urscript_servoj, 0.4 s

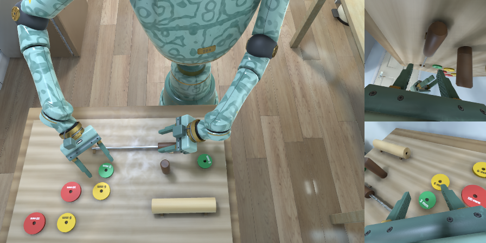R joints -27 51 4 101 87 -33 149, 375 -415 80, 68 31 -67, 42 -91 1, 70. L joints 29 -10 -48 62 83 -74 130, 348 -201 84, -20 -77 -61, 97 -25 0, 54. Torso joints 490. Base. Camera 650 -220 914, -39 11 -91, 26 97 0
servoj([-0.4643, 0.8954, 0.0749, 1.7625, 1.5250, -0.5750, 2.5943]) # right
rq_move(94) # right
servoj([0.5096, -0.1796, -0.8411, 1.0781, 1.4493, -1.2975, 2.2751]) # left
rq_move(130) # left
set_torso([0.490])
set_base([0.000, 0.000, 0.0000])

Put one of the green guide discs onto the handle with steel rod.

servoj([-0.4980, 0.9416, 0.0812, 1.7974, 1.5186, -0.5339, 2.6243]) # right
servoj([0.5140, -0.1664, -0.8522, 1.1270, 1.4455, -1.3101, 2.3170]) # left
set_torso([0.465])
set_base([0.000, 0.000, 0.0003])
